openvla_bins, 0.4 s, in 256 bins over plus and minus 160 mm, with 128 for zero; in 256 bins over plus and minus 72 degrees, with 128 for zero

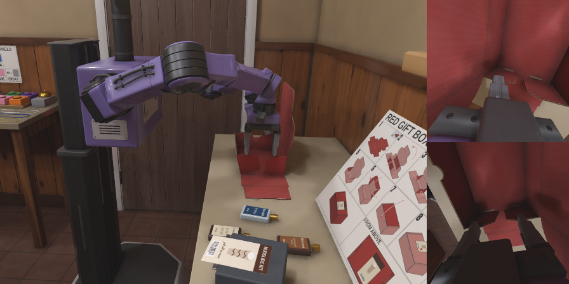R 148 26 1046, -3 94 34, 100 4 -3, 76. L 200 -42 1247, 36 89 29, -93 32 19, 0. Base. Camera 1245, 2 -94 -34

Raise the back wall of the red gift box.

128 128 128 128 128 128 206 128 128 127 128 128 128 0 128 128 128
